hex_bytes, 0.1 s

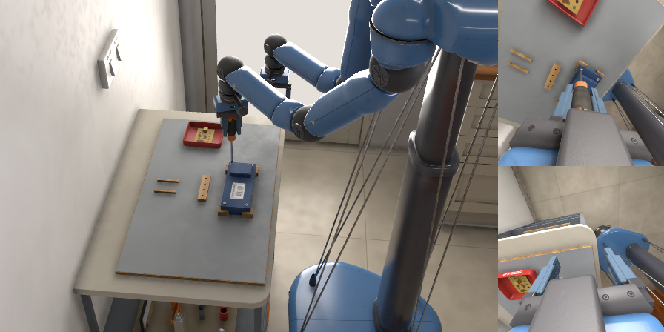R 89 1366 1844, 0 100 0, 100 0 -10, 86. L -50 1279 1579, 0 100 0, 97 0 23, 33. Base. Camera 1468, 0 67 74, 100 0 0

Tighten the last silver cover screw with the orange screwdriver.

80080080080080080014F7FE7F98007FD7FFAB0FFF800800800
